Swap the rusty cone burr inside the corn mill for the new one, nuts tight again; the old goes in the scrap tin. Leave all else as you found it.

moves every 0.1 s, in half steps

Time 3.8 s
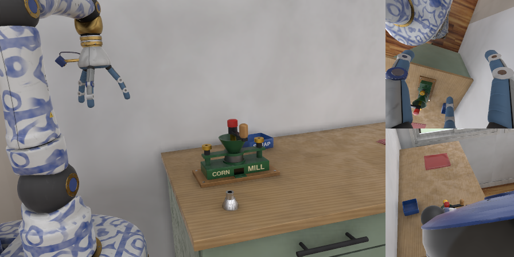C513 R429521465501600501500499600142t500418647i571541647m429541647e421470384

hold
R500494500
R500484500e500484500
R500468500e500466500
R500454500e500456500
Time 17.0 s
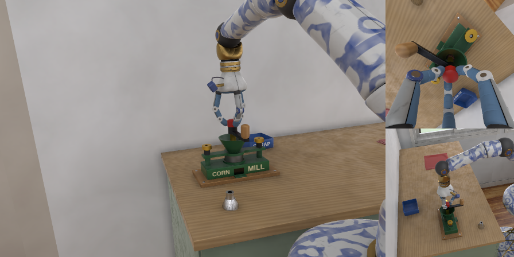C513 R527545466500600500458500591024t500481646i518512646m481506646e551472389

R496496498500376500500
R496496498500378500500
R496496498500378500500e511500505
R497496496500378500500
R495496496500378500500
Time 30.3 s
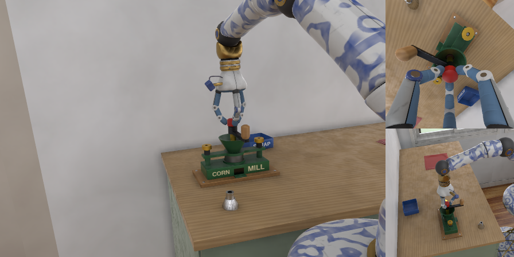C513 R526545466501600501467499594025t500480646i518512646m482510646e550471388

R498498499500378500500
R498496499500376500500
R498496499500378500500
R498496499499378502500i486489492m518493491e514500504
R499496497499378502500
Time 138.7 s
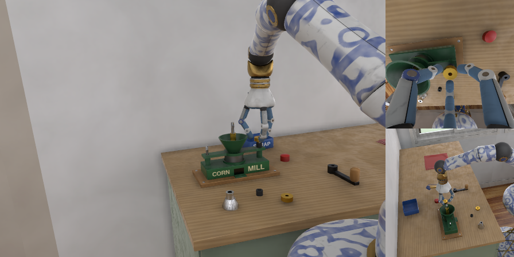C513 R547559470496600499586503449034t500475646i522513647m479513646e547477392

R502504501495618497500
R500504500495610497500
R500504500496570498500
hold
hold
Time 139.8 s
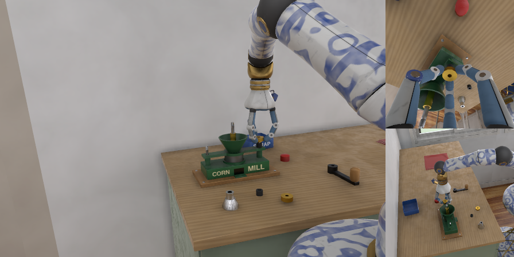C513 R547561470496600499530500405026t500479647i518511647m481510647e543480392

R500500500502488501500t500506497i493495496m507496496
R501500498502450501500t500510495i487492493m514492493
R501498498504410502500t500513493i482489490m518490490
R500498500505388503500i483489491m517491491
R500498500506384501500i484489491
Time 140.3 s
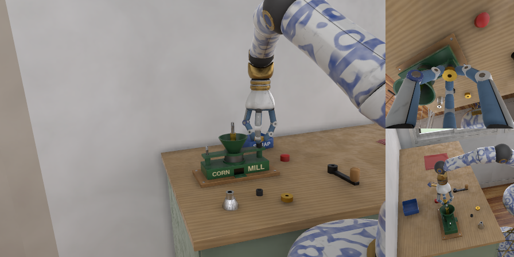C513 R547561470496600499576503435023t500481647i516511646m483509646e546478392

R498496499506384501500
R498496499505384503500e517492501
R500496500505382503500
R498496499505382503500
R498496499505384503500
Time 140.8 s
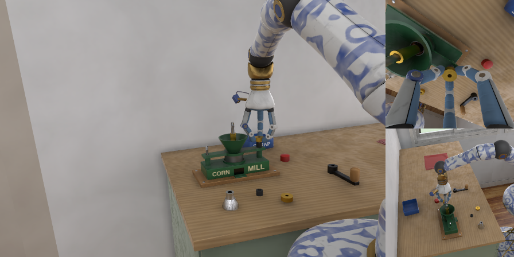C513 R547561470497600500593503536023t500481647i516511646m483509646e552475393

R498496499505384503500
R498496499505384503500
R498496499505384503500
R498496499505382503500i485488491m517492492
R499496497505390503500
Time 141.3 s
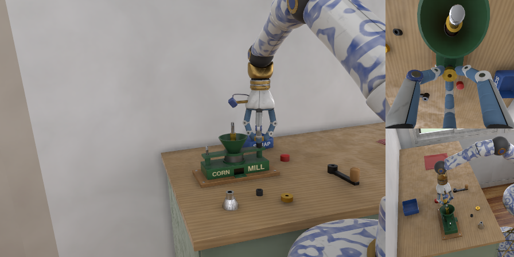C513 R547561471497600500514501599023t500481646i516511646m483509646e558474394

R499496497504430502500
R499496497500474500500
hold
hold
Rt500510496i489490493m513494494
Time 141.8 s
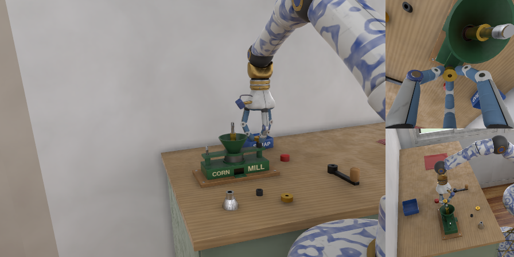C513 R547561471497600500483500599023t500481646i516511647m483510646e560474394

R499496497499512502500t500503499i496497498m505498498
R499494497497552501500t500499500i501500500m499500500
R499492497496594500500t500499500i501501500m499500500
R498494499495614497500t500498500i501501500m498500500
R500496500495618497500t500498500i501502500
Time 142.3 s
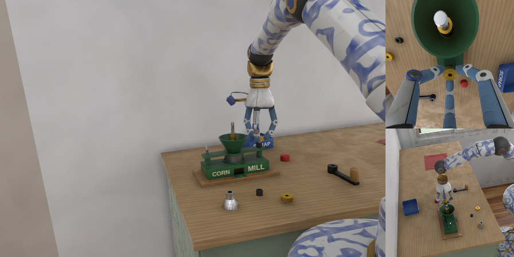C513 R547559470497600499548502588028t500478647i519512647m480511647e557474393

R500500500495618497500t500496499i503502499m497501499
R501500498496618498500m497501499
R500500500496618498500t500498500m498501500
R500500500496618498500
R500500500496618498500
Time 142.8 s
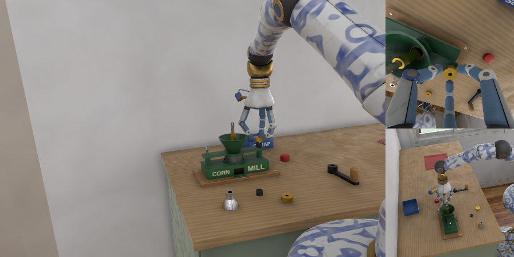C513 R547559470497600500600503500035t500475647i522514646m477512646e551475392

R500500500496618498500i501499500
R500500500495618497500
R500502500495616497500
R500504500496616498500e470516497
R500504500496610498500
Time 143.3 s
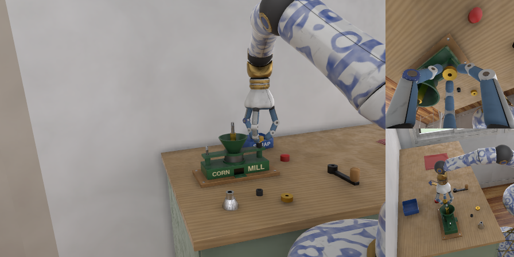C513 R547560470497600500548501412035t500475647i522513646m477512647e544478392

R500504500498570499500
R500502500500526500500
R501500498500504500500
hold
Rt500503500i498499500m503499500
R502500501500498500500t500505500i496498500m504498500
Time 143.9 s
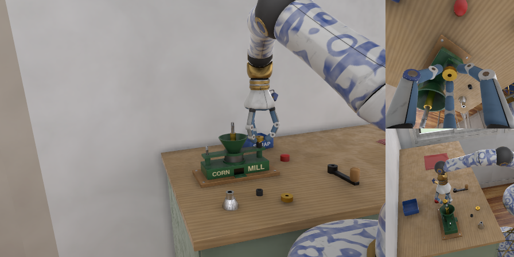C513 R547560470497600500528501404032t500476647i522512646m479512647e542480391

Rt500505500m504498500
R500500500500496500500t500505500i496498500m504498500
R500500500500496500500t500500499i496498500m504498500
R500500500500496500500t500500499i501500500m504498500
R500500500500488500500t500505498i497498498m504498498
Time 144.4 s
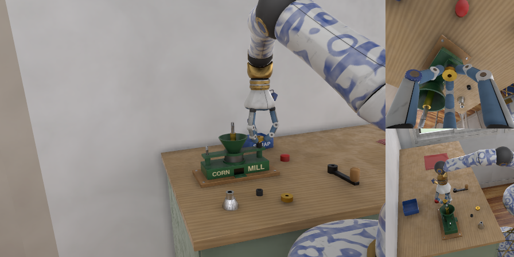C513 R547560470497600500532501405026t500478647i519511647m483510647e542480392

R500500500502450501500t500511497i490494495m509495495
R500498500504410502500t500512496i488493494m511494494
R501498498504388502500i488492494m512493494
R501498498504384502500t500512495i487491494m514492493
R501498498504384502500t500513494i485490492m515491492
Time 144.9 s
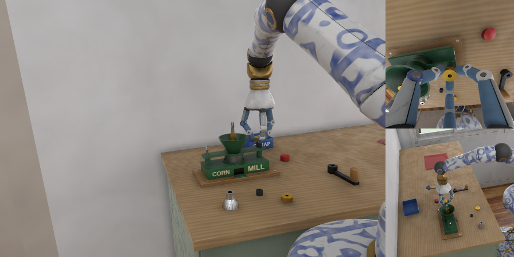C513 R547560471497600499593502463023t500481647i518511646m483510646e547477392

R501498498505384503500t500514494
R498498499505382503500i485490492
R500496500504382502500
R500496500504384500500
R500498500504384502500
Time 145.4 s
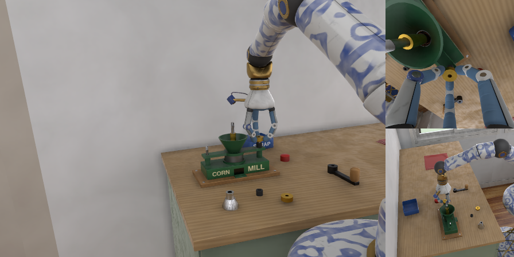C513 R547560471498600500578502563023t500481647i517511646m483510646e553475393

R499498497504384502500
R500496500504384502500
R500496500505382503500
R500496500504390502500
R500496500502430501500i486489492m516491491
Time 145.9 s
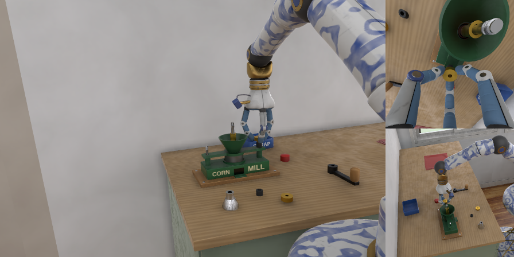C513 R547560471498600500488500599023t500481647i517511646m483510646e560474394

hold
R498498499501496503500t500511495i488490493m514493493
Rt500513494i486489492m515492492
Ri485489492m516491492
Rt500510496i488492494m512493494
R498496499500502500500t500503498i496497498m504498498
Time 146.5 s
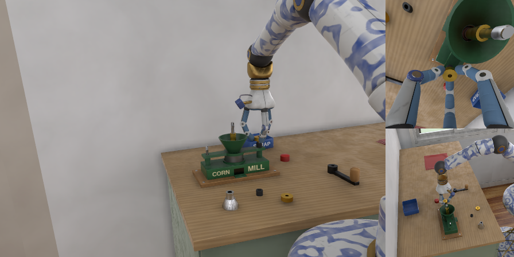C513 R547560471497600500483500599023t500481647i518510647m483510646e560474394

R498496499500510500500t500499500i501500500m499500500
R499496497498550499500t500499500i501501500m499501500
R501496498496592498500t500499500i502501500m499501500
R503496499496614498500t500498500i502502500m499500500e469502495
R500496500496618498500t500496500i503502500m497500499
